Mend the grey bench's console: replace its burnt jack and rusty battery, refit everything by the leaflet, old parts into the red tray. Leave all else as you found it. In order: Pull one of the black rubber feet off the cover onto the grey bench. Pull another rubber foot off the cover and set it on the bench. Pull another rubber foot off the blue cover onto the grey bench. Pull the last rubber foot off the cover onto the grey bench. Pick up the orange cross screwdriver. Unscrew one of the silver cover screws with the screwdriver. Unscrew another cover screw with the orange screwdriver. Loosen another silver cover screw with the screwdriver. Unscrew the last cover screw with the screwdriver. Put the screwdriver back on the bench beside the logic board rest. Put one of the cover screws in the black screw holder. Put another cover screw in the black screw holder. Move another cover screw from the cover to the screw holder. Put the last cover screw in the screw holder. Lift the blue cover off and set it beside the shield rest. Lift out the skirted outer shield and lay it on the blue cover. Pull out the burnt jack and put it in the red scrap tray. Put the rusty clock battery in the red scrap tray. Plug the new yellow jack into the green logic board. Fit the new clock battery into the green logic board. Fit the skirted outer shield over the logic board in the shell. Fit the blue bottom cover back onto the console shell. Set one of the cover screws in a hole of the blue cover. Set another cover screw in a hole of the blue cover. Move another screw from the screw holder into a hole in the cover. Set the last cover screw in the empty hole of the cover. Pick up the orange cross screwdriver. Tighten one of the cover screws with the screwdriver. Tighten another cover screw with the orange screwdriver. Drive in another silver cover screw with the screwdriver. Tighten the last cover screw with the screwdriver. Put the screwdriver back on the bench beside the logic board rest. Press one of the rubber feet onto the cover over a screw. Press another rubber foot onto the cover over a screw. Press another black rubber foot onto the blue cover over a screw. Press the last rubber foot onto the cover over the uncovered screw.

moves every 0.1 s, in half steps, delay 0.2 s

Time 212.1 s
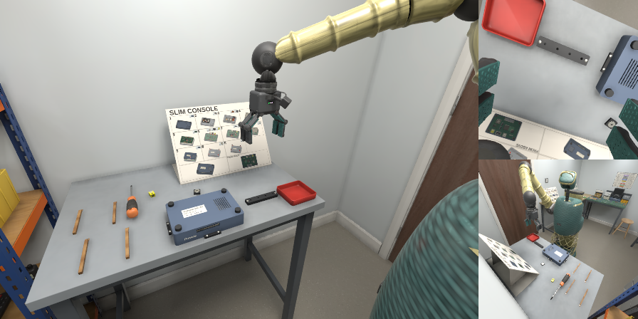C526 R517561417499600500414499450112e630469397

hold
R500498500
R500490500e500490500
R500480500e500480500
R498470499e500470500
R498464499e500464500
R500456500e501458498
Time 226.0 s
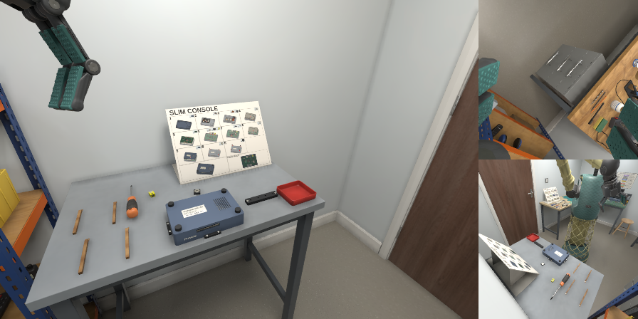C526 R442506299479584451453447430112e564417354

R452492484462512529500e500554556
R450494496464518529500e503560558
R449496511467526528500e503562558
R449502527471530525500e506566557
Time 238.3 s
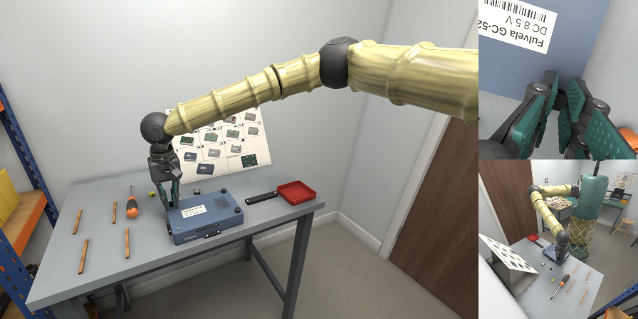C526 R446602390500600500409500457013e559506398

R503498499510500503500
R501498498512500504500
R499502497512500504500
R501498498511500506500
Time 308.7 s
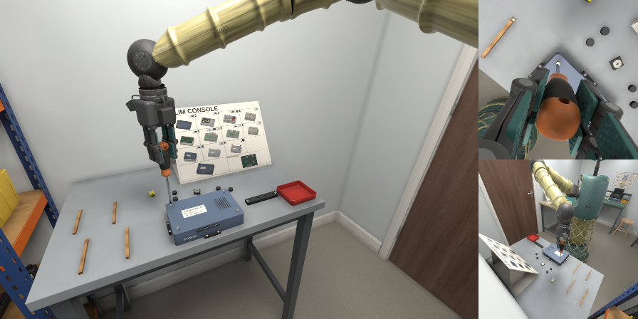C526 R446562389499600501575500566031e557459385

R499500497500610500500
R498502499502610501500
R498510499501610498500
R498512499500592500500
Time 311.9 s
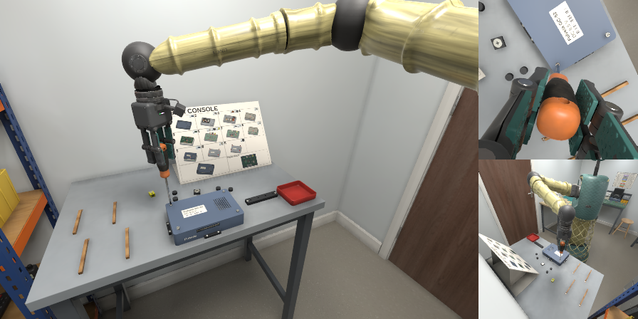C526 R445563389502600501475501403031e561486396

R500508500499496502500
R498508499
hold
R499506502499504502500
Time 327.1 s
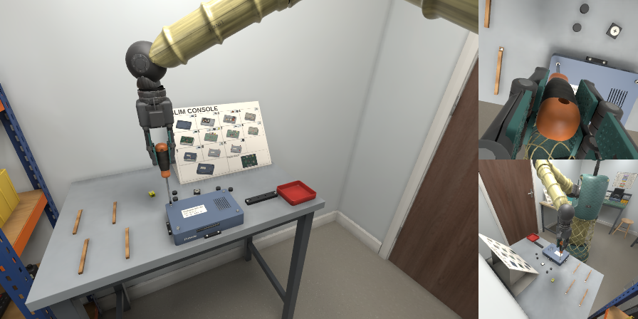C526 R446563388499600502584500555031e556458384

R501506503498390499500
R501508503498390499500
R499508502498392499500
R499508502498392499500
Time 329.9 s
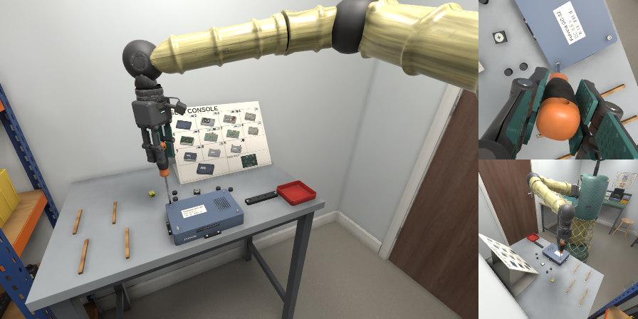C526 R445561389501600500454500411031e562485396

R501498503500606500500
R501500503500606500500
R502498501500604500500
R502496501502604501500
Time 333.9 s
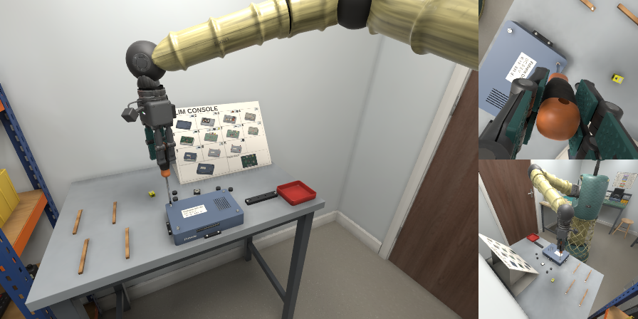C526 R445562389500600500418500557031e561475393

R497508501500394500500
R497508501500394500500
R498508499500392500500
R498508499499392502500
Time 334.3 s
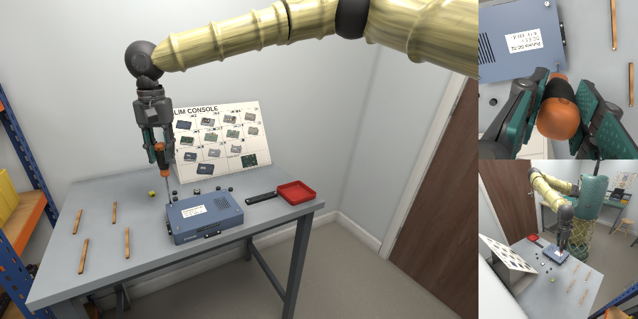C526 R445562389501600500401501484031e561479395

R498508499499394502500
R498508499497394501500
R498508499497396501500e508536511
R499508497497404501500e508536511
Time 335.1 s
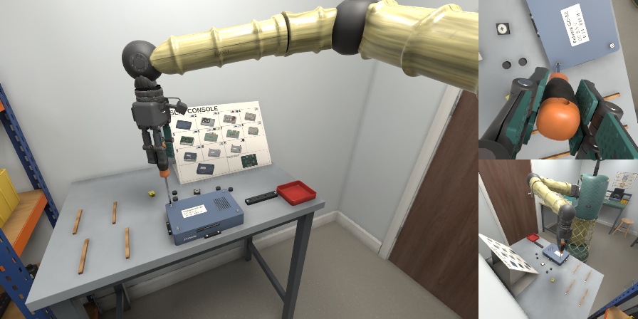C526 R445562389501600501483501402031e562487397

R497498501499520502500
R499490502499544502500
R499488502499572502500
R499492502501592503500
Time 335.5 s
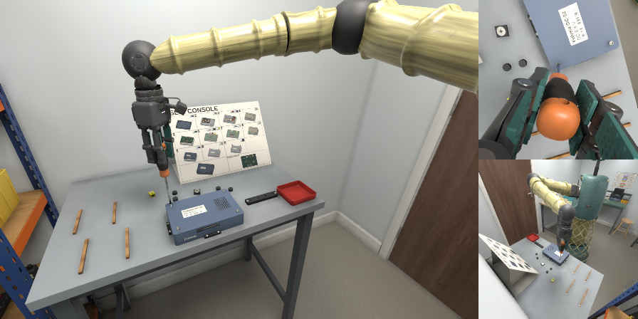C526 R445562389501600500467501406031e562486396

R502496501502602501500
R502498501500604500500
R501498503500604500500
R501498503500604500500
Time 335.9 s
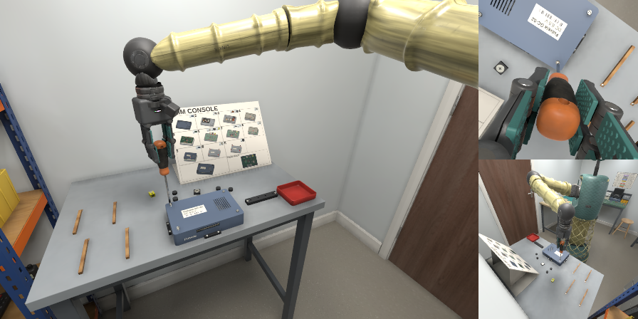C526 R445561389500600500413500451031e562482396

R502498501502604501500
R503500499500604500500
R503498499500606500500
R503498499502604501500
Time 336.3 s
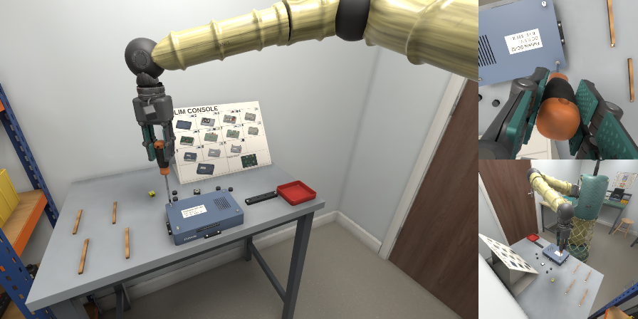C526 R445561390500600499404500527031e562478394

R504498497502604501500
R504498497500604500500
R501498498500606500500
R501500498500604500500e498482492
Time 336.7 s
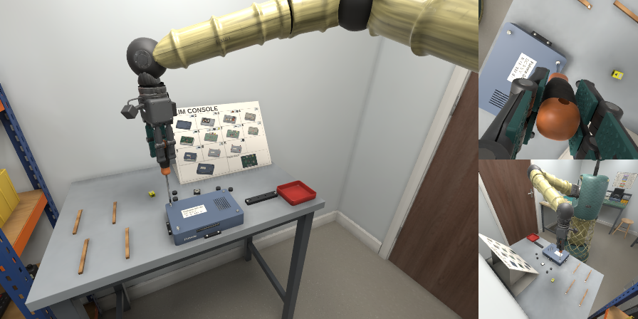C526 R446561390499600500450500587031e562473393

R502498496502604501500
R502500496502604501500
R500496496500604500500
R500498496500606500500
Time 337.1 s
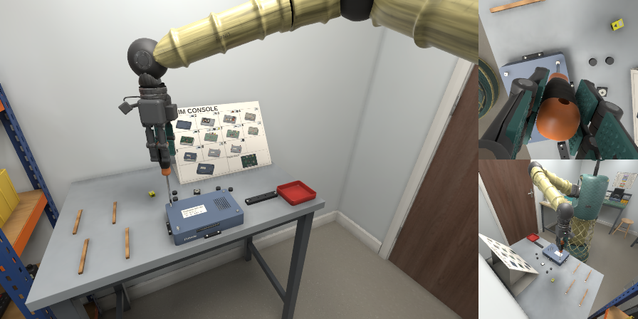C526 R446561389499600500526500597031e561468390

R499498497500606500500
R499498497502604501500e479452471
R499498497502604501500e472438458
R497498496502606501500
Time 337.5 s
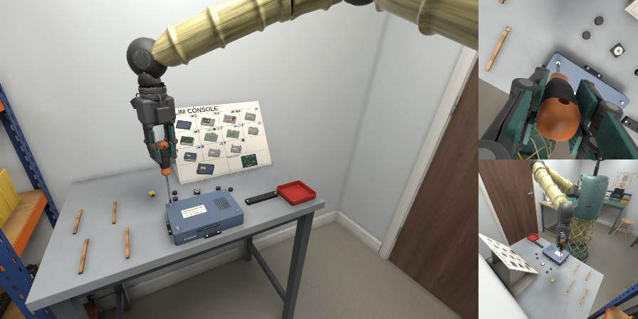C526 R446561389499600500587500550031e558460386

R497500496500610500500
R498508499500612500500
R499514502500596500500
R498510499501518498500
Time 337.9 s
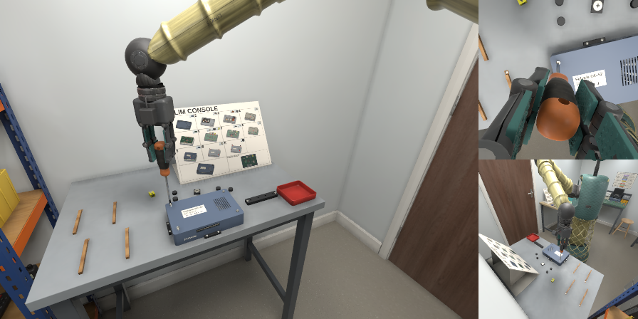C526 R446562388500600501596501471031e553451378

R501506498501436498500
R504506500500396500500
R505506503497388501500e527538535
R504506502498388499500
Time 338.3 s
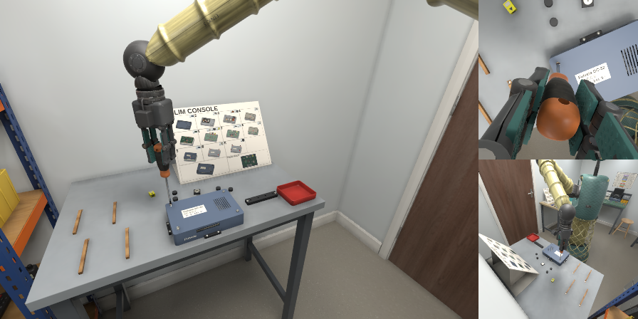C526 R446562388500600502600500495031e554453380

R502506501499388497500
R501506503499388497500
R503506504498388499500
R503506504498390499500
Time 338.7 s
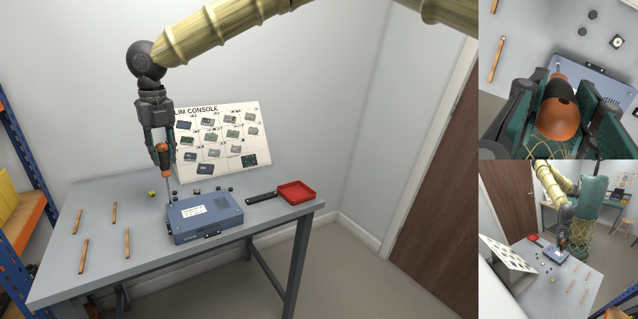C526 R446562388499600501572500569031e558461386

R501508503498392499500
R499508502499392497500
R499508502499392497500
R499508502498394499500
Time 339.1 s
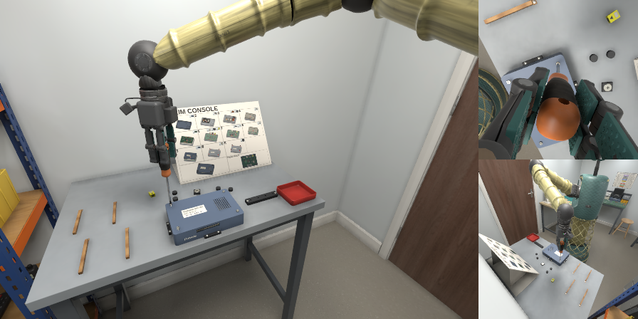C526 R446562389499600500501500600031e561468390

R499508502498392499500
R499508502498394499500
R499508502500394500500
R497508501500392500500
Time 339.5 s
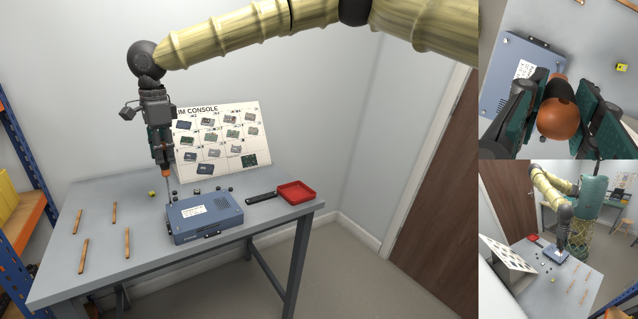C526 R446562389500600500431500572031e561474393

R497508501500392500500
R497508501500394500500
R497508501500392500500
R498508499500394500500
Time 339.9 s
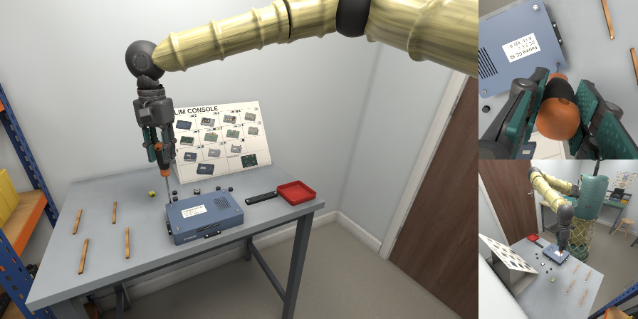C526 R445562389501600500400501503031e562478394

R498508499500394500500
R498508499499394502500
R498508499497394501500
R498508499497396501500e508534511
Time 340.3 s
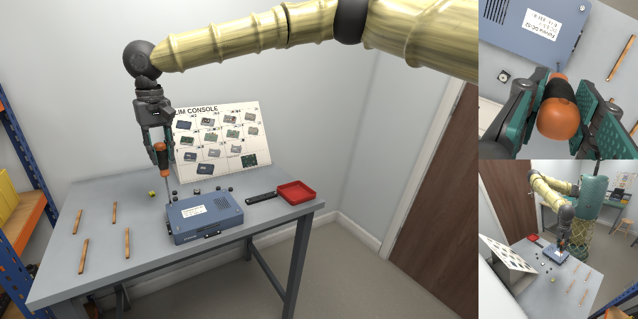C526 R445562389501600501427501432031e562482395

R499508497499402502500e510536512
R501508498499438502500e509526509
R500508500499476502500
hold
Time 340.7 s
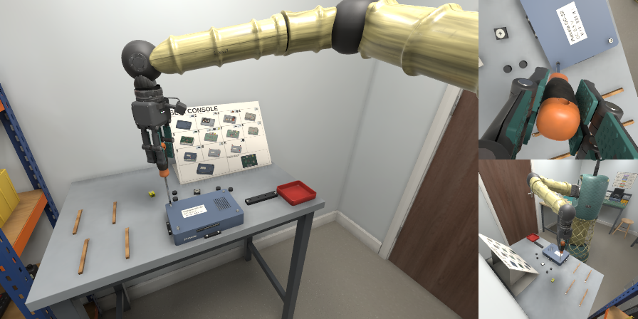C526 R445562388501600501481501402031e562487397

hold
R500498500
R500490500
R500484500
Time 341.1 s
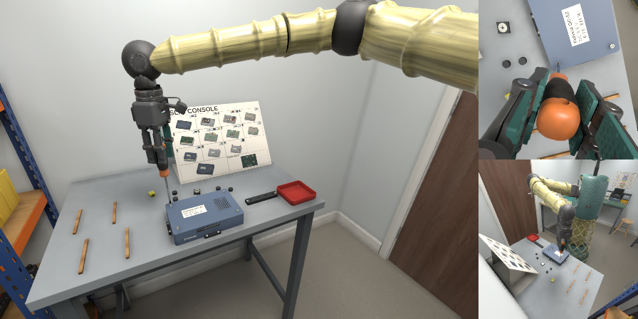C526 R445562389501600501483501402031e562487397

R500482500499506502500
R502488501499544502500
R505494503500584500500
R512496504500602500500
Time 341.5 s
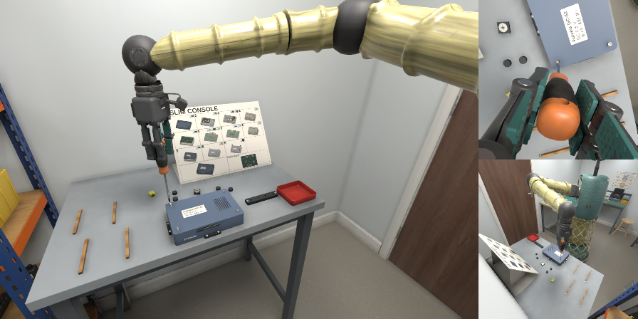C526 R445559389500600500470500405031e563486397

R515494506500604500500
R521494507500606500500
R525496509500606500500
R528496511500606500500
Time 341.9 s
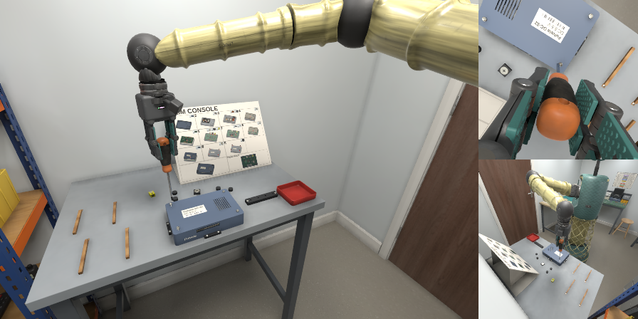C526 R448559390500600500412500453031e566482397

R530498511501606498500
R534496513501606498500
R535498514500606500500
R537496515502606501500
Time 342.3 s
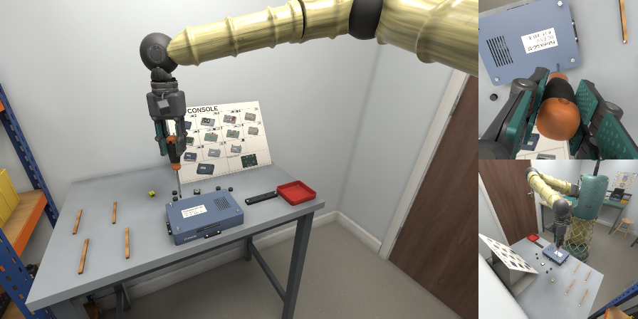C526 R455558393500600499404501530031e572477397

R540498514500606500500e538486502
R539498516500606500500e539488503
R541500517500606500500
R541498517501606498500
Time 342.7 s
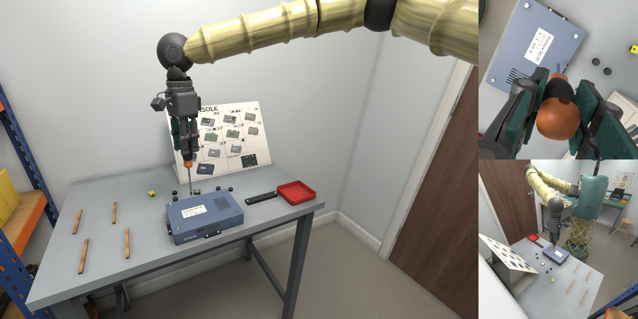C526 R463558396499600499454500589031e580474397

R540500514501606498500
R538498513502606501500
R537500515502606501500
R537500515500606500500
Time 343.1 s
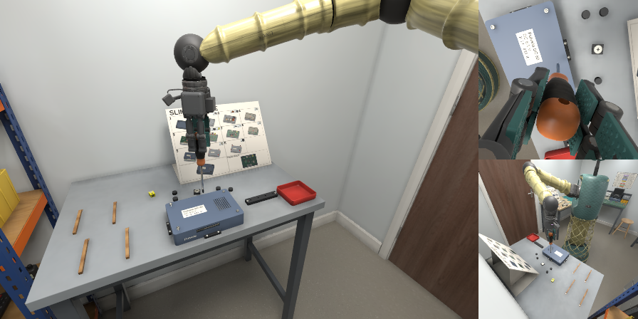C526 R472559400499600500531500595031e588469397

R534502513500606500500
R530502511501606498500
R527500510501606498500e517482493
R523500508500606500500
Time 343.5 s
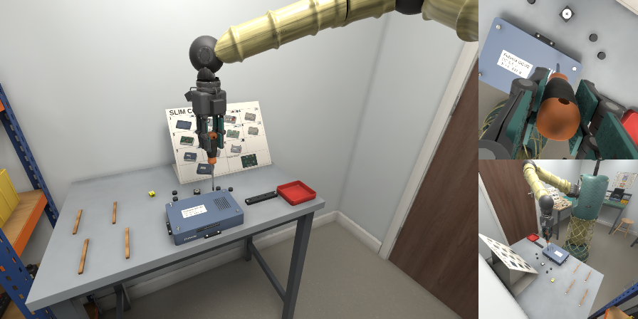C526 R479559403499600500590501544031e593465395

R519504508500606500500
R513504505500606500500
R508502502501606498500
R504500500503580499500
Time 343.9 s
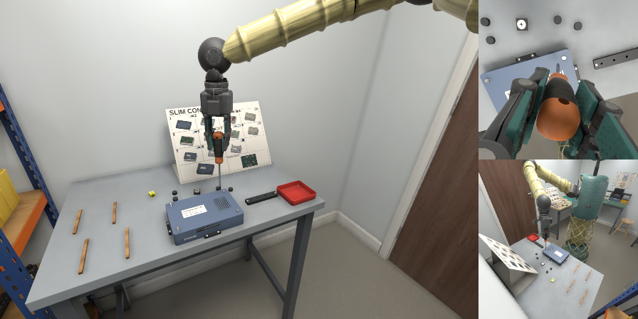C526 R483560405500600500595500468031e595460394

R500498500503536499500
R500500500500508500500
hold
hold
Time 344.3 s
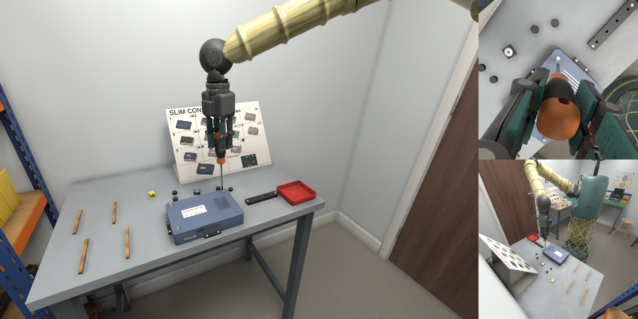C526 R484560405500600501577500436031e594457392

R501500503
R504506509501500498500
R505514512501516498500
R502520505500540500500
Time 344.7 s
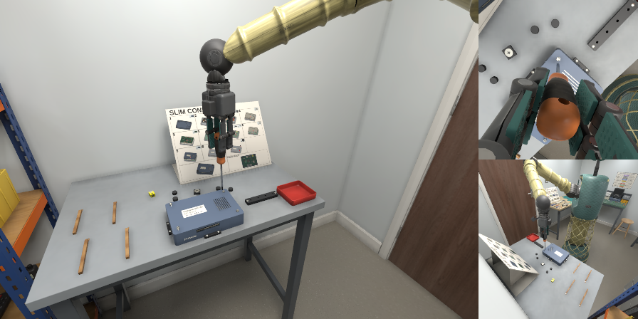C526 R484561406501600501577500436031e594457392

R500516500500512500500
R502508496501448498500
R504508497498404499500
R504508500498392499500
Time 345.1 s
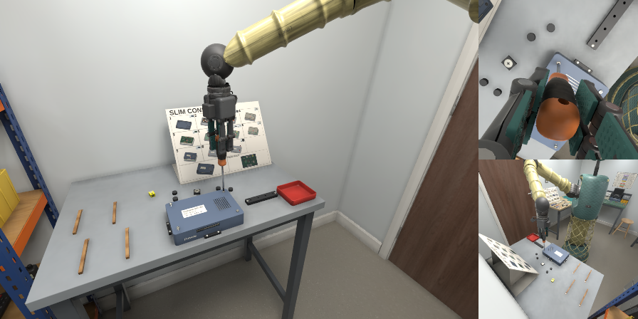C526 R485563407501600502578500437031e593458392

R504508500498390499500
R504508500498392499500e518538517
R504508500498394499500
R504508502498394499500
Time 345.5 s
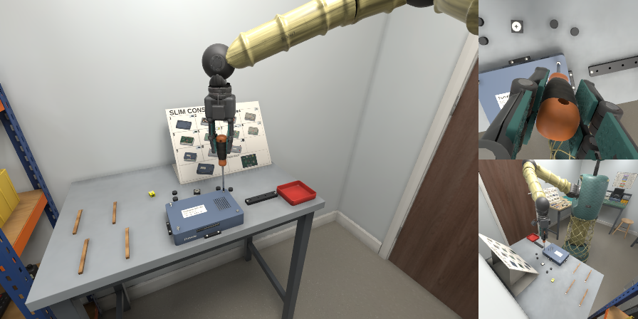C526 R485563407500600501599500511031e597465396

R504508502498394499500
R502506501501394498500
R502506501501394498500
R501506503500394500500
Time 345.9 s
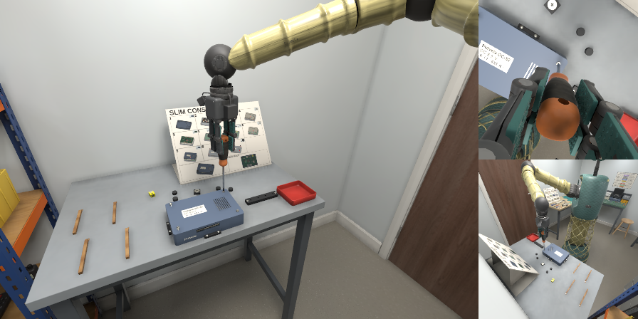C526 R486563407499600501563500578031e600470398

R502506505500394500500
R500506504500396500500
R498506504500394500500
R496506503503394499500
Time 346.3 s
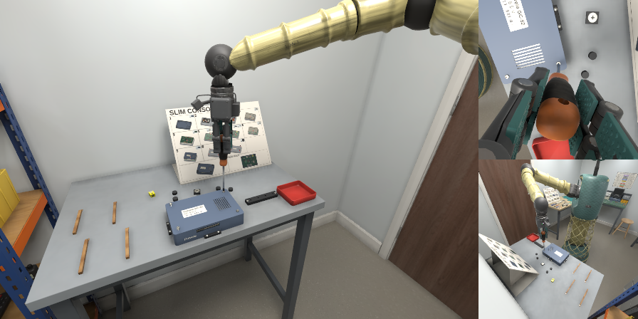C526 R486563408499600499491500600031e602474399

R497506501502394501500e505524507
R498506504502394501500
R498506504499394502500
R496506503500396500500
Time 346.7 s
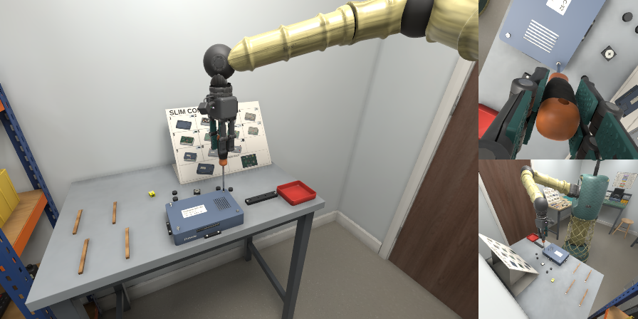C526 R486563409500600499424500564031e602478400

R496506500502394501500
R496506498502394501500
R496506498501394503500
R496506498499394502500
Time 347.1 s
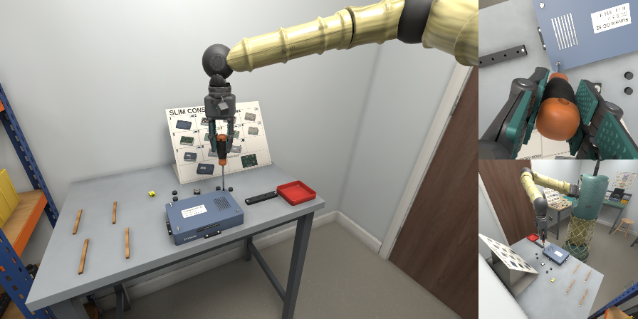C526 R485563409501600499400501493031e602481401

R496506498499394502500
R495506497499394502500e506522506
R496506495499394502500
R497506496499408502500
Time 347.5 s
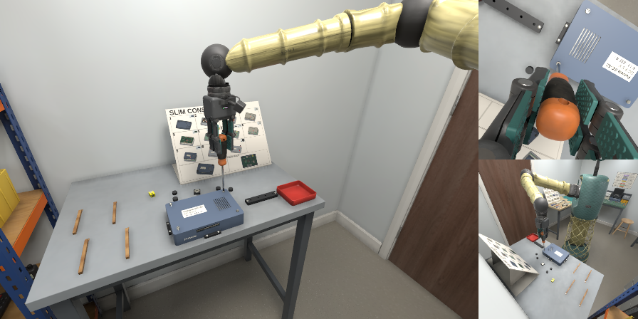C526 R485563408501600500434501425031e601483402

R499506497499446502500
hold
hold
R497498501499520502500
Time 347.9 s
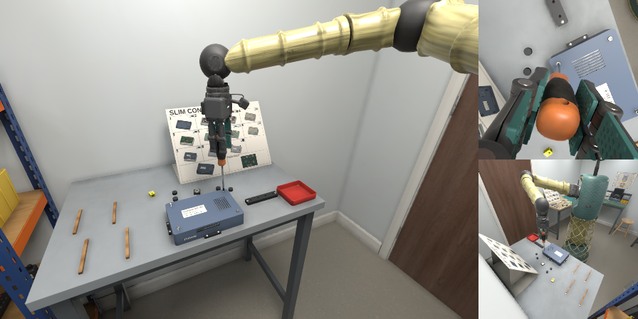C526 R484563408501600500471501404031e601485402

R499490502499546502500
R499488502499572502500
R502490501501592503500
R503496499502602501500
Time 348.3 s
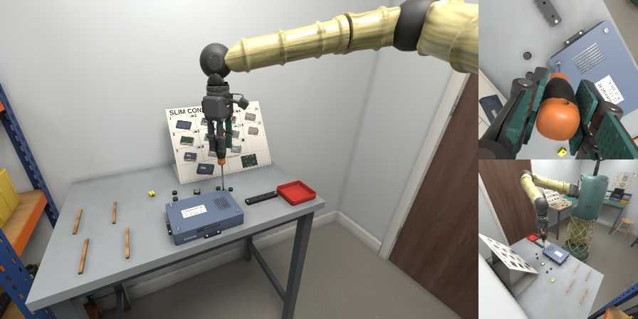C526 R484562409501600499443500418031e602483402

R503498499500604500500
R502500501500604500500
R502498501500604500500e501492498
R504498497500606500500
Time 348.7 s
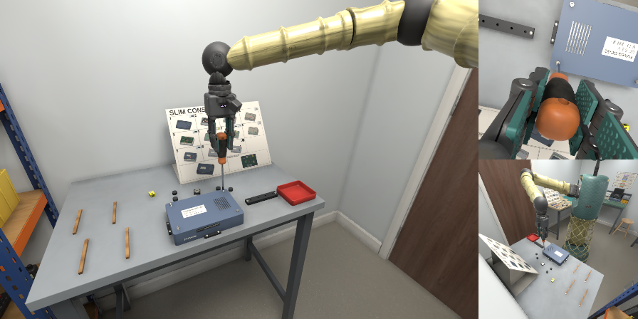C526 R485562409500600499402499481031e602480401

R504498497500604500500
R504498497500604500500
R502498496501604498500
R500498496501604498500
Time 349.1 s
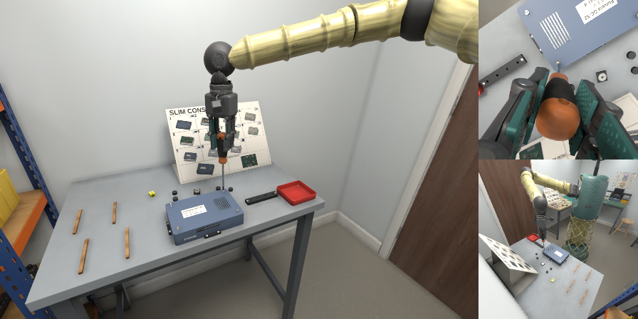C526 R486562409499600499417500556031e603478400

R500498496502604501500
R502498496502606501500e500488496
R502498496500606500500
R500498496500604500500
